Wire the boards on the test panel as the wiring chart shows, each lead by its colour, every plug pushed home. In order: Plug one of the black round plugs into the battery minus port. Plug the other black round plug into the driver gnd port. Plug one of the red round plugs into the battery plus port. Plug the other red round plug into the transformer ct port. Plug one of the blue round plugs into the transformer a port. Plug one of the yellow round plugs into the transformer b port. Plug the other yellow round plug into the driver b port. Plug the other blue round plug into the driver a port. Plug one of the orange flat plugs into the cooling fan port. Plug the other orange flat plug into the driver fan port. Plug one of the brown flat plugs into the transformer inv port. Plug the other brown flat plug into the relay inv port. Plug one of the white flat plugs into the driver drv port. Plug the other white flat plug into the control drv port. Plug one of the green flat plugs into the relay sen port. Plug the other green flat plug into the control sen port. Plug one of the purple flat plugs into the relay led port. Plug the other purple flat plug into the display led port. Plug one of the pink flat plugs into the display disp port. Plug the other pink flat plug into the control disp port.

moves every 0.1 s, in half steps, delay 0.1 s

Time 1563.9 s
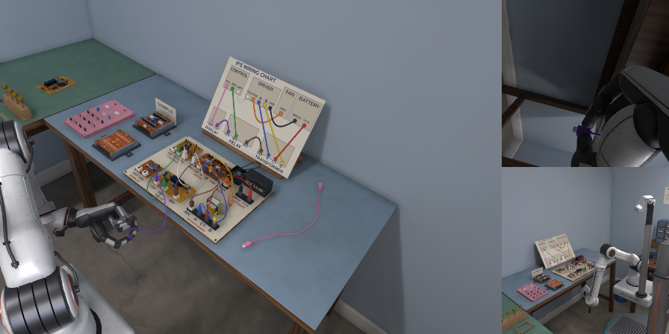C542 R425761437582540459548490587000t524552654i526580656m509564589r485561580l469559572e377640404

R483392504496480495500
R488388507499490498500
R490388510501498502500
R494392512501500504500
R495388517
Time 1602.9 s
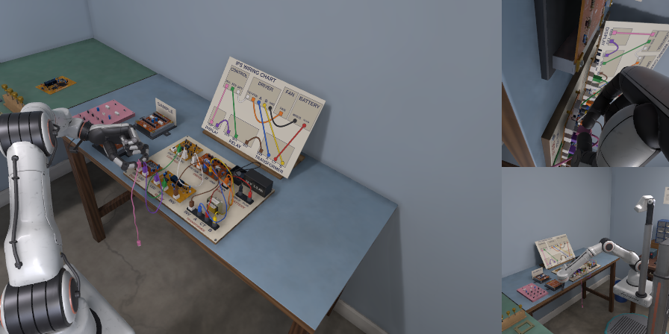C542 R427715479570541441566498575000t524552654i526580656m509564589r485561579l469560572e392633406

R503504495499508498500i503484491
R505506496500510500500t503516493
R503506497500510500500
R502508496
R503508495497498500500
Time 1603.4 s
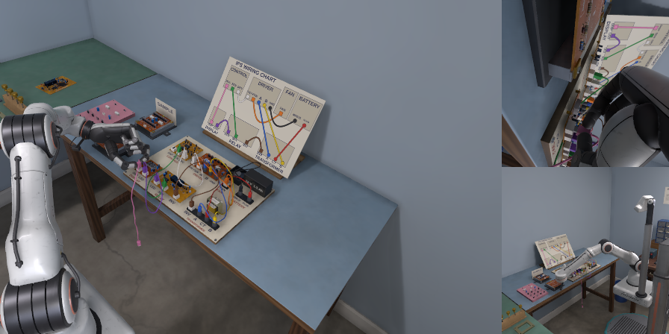C542 R427715479566541436570497571000t524552654i526580656m509564589r485561579l469560572e392636409

R502508493499490498500
R502506493502486499500
hold
hold
hold
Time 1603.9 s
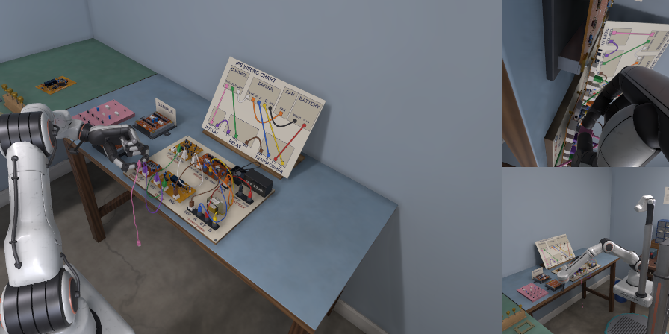C542 R428716479570540442565496576000t524552654i526581656m509564589r485561579l469560572e392633406

R502506496496502498500
R503506497492500496500t505517492i504483490
R503506497488498494500
R502504496489496496500
R499506496492492496500i496483489
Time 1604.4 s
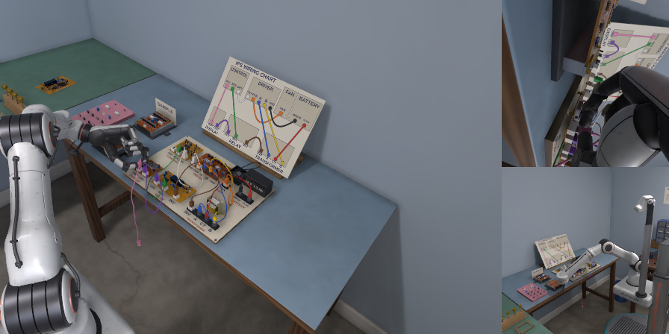C542 R428716479572536440565498576000t524553654i533580656m509564589r485561579l469560572e391635408

R498510494493490498500i495482489
R498508494496498498500t504516492
R502506496499508498500
R505504496499512498500t506517492i502483490
R505502496499512498500
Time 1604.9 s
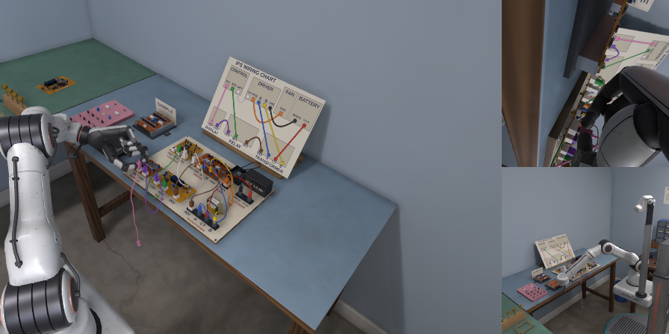C542 R427717479573532440564500577000t525552654i526580656m509564589r485561579l469560572e390637409

R503502495500504500500
R501504494498494501500
R501504494498492501500i499482489
hold
hold
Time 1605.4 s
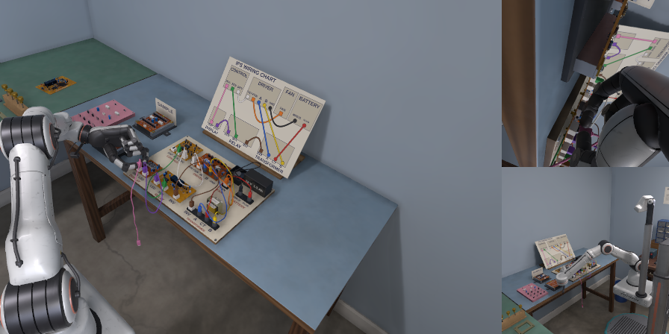C542 R427717479573532440564500577000t525552654i527580656m509564589r485561579l469560572e390636408

Rt505518491i503484491
hold
hold
hold
hold
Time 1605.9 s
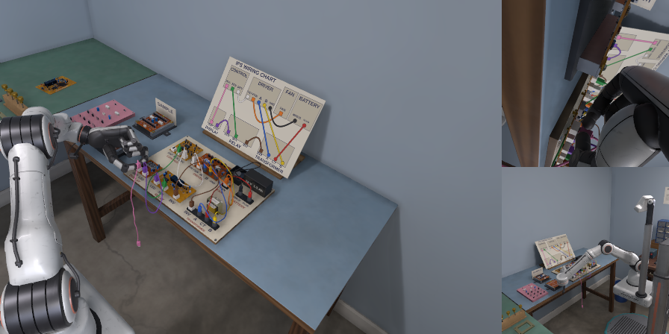C542 R427717479573532440564501577000t527551655i526580656m509564589r485561579l469560572e390636408

R503498497t502509496i502492496
R500496497t499500500i500499500l500500501
Rt500499500i500501500l500500501
R502496499t500498500i500502500l501500500
Rt500498500i500502500l501500500
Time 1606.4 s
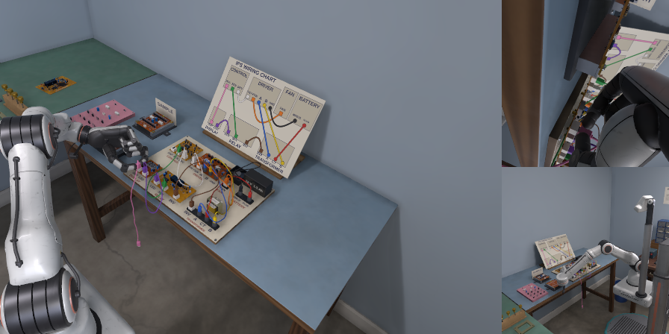C542 R427717479573532440564501577001t526550655i526581656m509564589r485562579l468559572e390636408

R500496497503498500500t500497500i500503500
R503488495511496507500i499502500
R504478492516496513500i499502500m500500501r500500501
R505474491513498510500t499500500i500502500m500499507r500499502l500500504
R505480493507500505500m500499508r500497508l501497507
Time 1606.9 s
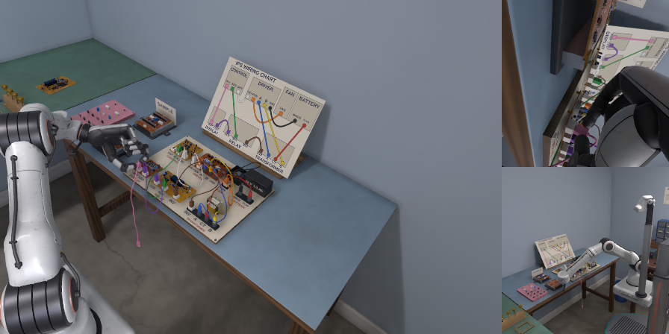C542 R428715479573539443562498578006t527547655i525584656m509564589r485561579l468560572e392631405

Rt498501500i500501500m500500508r500498505l502495506
Rm500500508r500498508l501498506
R500498497m500499507r500499507l500501504
Rm500498506r500499507l500501504
Rt500503500i500497500l501499503
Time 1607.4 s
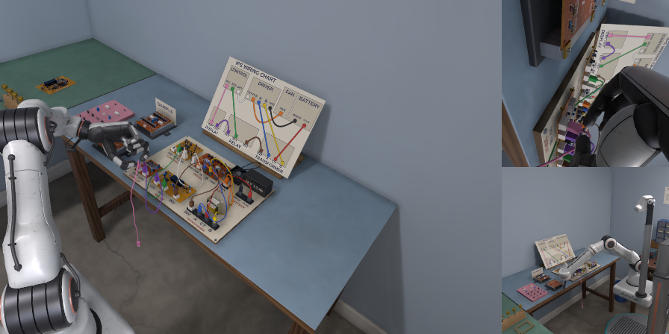C542 R428712478572542444562498578005t525547655i525586656m509562603r486558591l469557582e393628403

R502498496t500505500i500495500
R501498494500498500500
R501498494t500504500i501495500
Rt500503500i501495500
Rt500503500i501495500
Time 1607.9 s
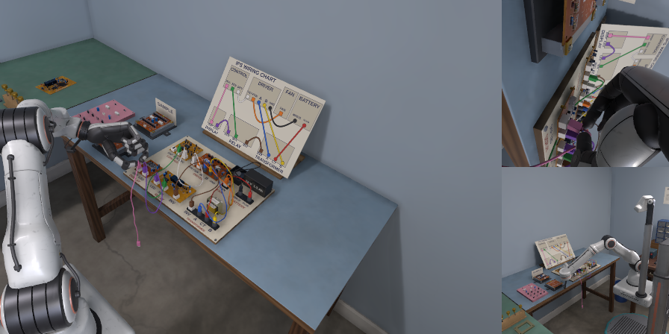C542 R428712478572542445561498579000t525552655i526581657m509561605r486557594l469555584e393627402

Rt500504500i500499500
Rt500504500i500501500
Rt500505499
Rt500505499
Rt500505499
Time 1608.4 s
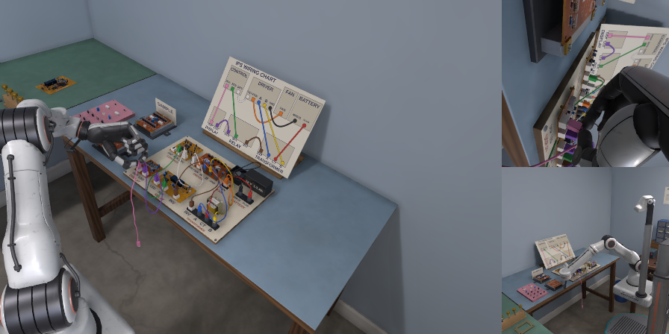C542 R428712478572542445561498579000t525557655i526580657m509561605r486557594l469555584e393627402

Rt500505499
Rt500502499
R502500499t501508495i501491495m500500498r500500498l501501498
R502506499503500497500t502513492i502486492m500499495r500500496l501501496
R499512498505500496500i502486493r500500496
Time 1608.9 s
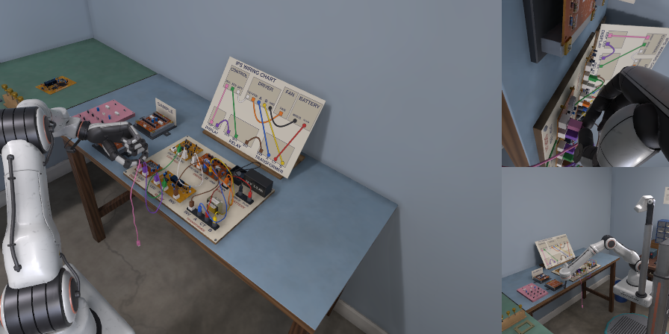C542 R428712478572542445561498579000t524560655i526580657m509561605r486557593l470555584e393627402

R499516496506500495500t503513493i503486493m500500495r500500496l501501496
R501518494506500495500t503515491i503484491m500500495r500500496l501501497
R501522494505500493500t505518489i504482489r500501496l501501497
R499528493503500495500t505520488i503479487m500500496r500501496l500501497
Rt504517491i502482490m500500496r500501496l500501497
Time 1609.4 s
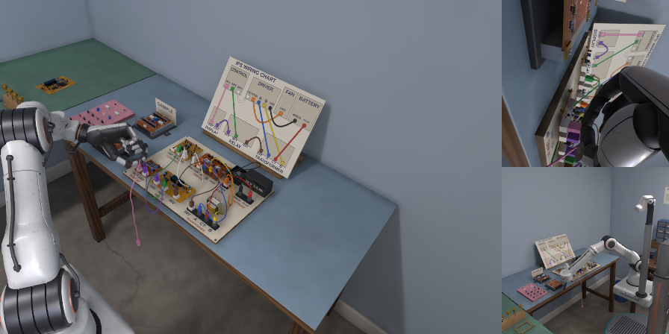C542 R428713478574543448561489578000t523563652i528577655m509561596r486558587l470557578e392628403

R499524493496502498500t506516491m500501497r500501496l500501497
Rt506517491m500502498
R502524493t506516491r499502498
Rt506513493i503484492
Rt505511494i502487493m500500501r500501501l500500501
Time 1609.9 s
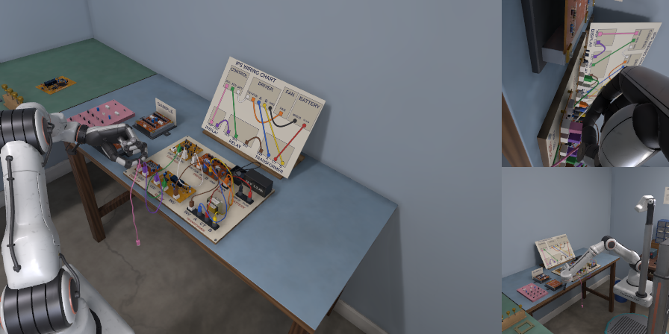C542 R428714479574544449561487578000t521563652i527578655m510563592r486560581l469559574e391628403

Rt505508496i502490495m500500502r500500502l500499502
R502522493t505506497i502491496l501499502
R502512493t504499499i501496498m499500503r500499503l501498503
R502506493t504489502i500504500l501498506
R501506492t503484502i499509501m499499510r500496506l500499504
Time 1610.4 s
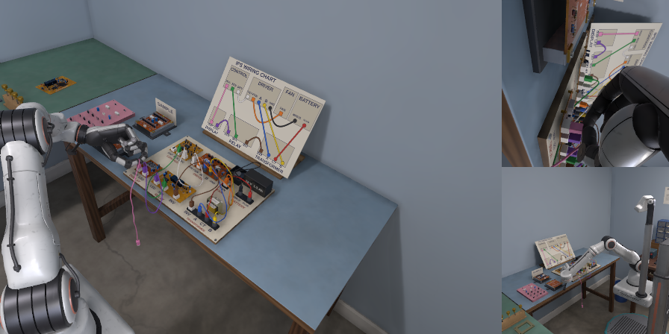C542 R428714479574544449561487578000t521563652i526578655m509563594r486559584l470557576e391628403

Rt503484504i498510502r500496506l500499503
R502502496t502489501i498507501m500500507r500498505l500500502
R498494501t500497500i499502500m500500503l501500502
R489486506i500499500m500500502r500501502l501500503
R483478511503498500500t500502500r500501502
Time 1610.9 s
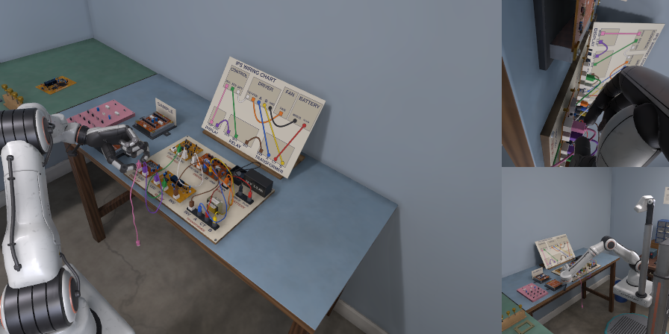C542 R428714478574542448561488578010t525544655i525589657m509562604r486556592l469556582e391629403

R480468514r500501502
R479458515504500502500l500500501
R477448513
R479448512
R487470506
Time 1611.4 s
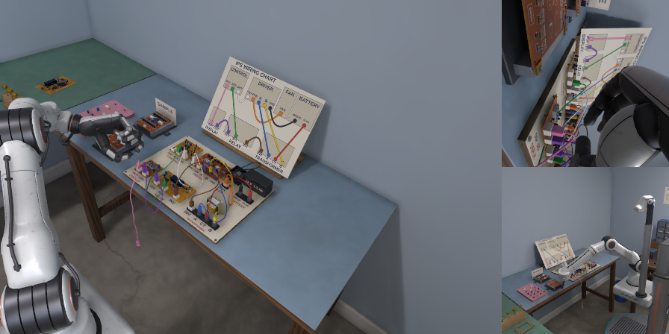C542 R422705482574544449561487578007t525546655i525588657m509561605r486557594l470556585e390628402

R497490500
hold
hold
R467486475503490500500t500499500i500500499
R433474449506482501500
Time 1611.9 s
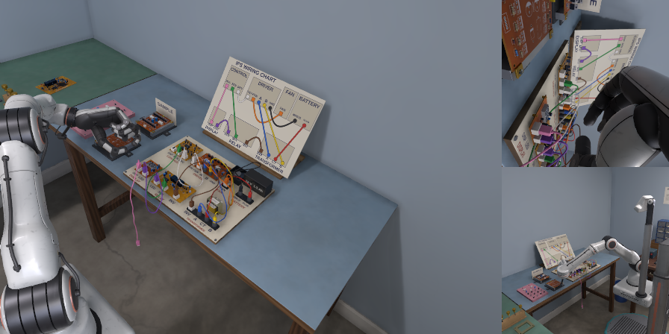C542 R420701483574544450561487579007t525546655i525588657m509561605r486557594l470556585e390627401

R419484429502478499500
R429514421495478497500
R434540422492478496500
R442556429491480495500
R457578444489486493500
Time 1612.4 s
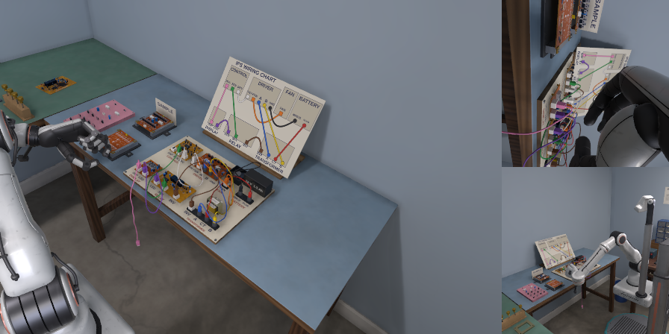C542 R401703465585541466542487590008t524545655i525588656m509561605r486557594l470556585e383617387

R473594463491492495500
R488604482492496496500
R497604493493500498500
R502608499
R503606500498502501500
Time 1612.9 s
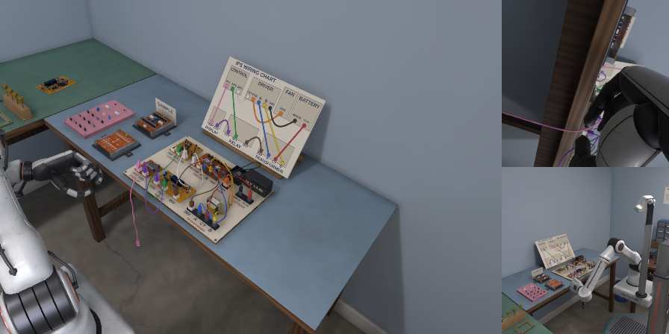C542 R396732459589534469536492593008t524545655i525588656m509561605r486557594l470556585e371631394

R503608497
R503604497500500503500
R506606501501502504500
R508604504502504506500
R518602509506506508500
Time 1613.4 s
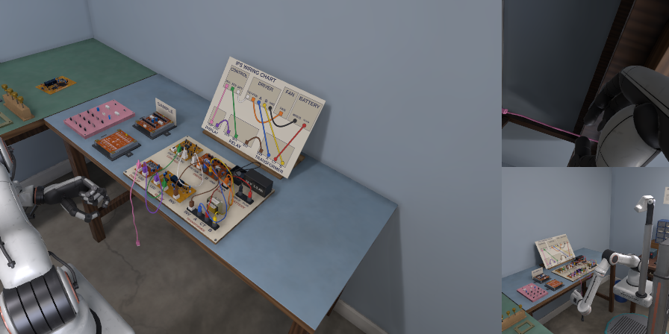C542 R397762459587534466539493592008t524545655i525588656m509561605r486557594l470556585e365652403

R527594514509508508500
R535584518509510508500
R535570518508510509500
R523540512506506508500
R508512504
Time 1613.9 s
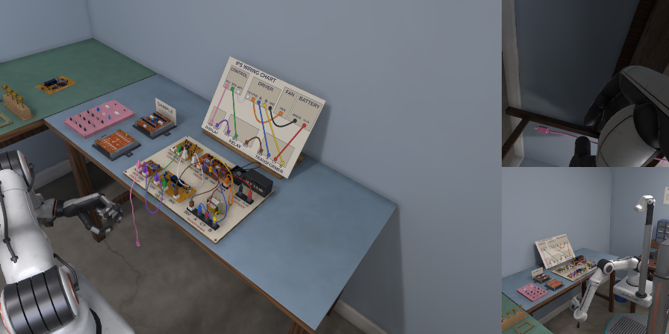C542 R404782463582541460547490588008t524545655i525588656m509561605r486557594l470556585e367667410

hold
hold
hold
R508512501498514507500
R517526502494528512500
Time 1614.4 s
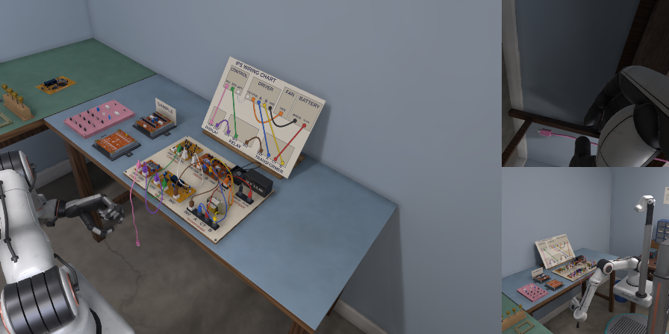C542 R404783463581542460548490587008t524545655i525588656m509561605r486557594l470556585e368667411

R525534503493532513500
R524534501494532515500
R524532501494532515500
R525530503496532514500
R527528501496532514500
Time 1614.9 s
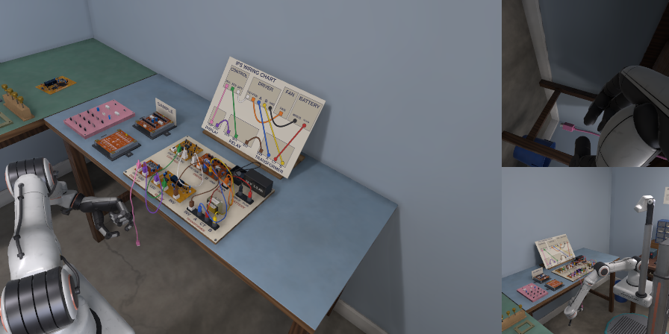C542 R409793462560548436572502569008t524545655i525588656m509561605r486557594l470556585e377677417

R530526502494532515500
R532524502495532517500
R532520502496528514500
R521512501499518508500
R507504499500506503500
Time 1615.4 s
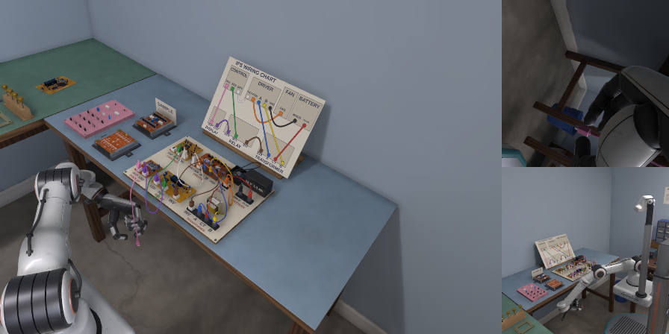C542 R415800462533551420588515546008t524545655i525588656m509561605r486557594l470556585e389689422

hold
hold
hold
hold
R513500494503500500500
R528502490
